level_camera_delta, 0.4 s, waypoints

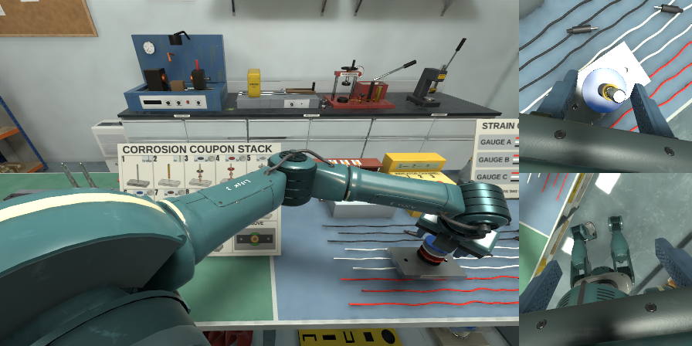R 292 55 55, 0 100 0, 72 0 -69, 110. L 424 413 319, 36 87 33, 67 1 -74, 63. Base. Head 44 34. Camera 505, 0 56 83, 100 0 0

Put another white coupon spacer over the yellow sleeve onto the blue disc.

R500500500 L488421506500499500500 B500500500
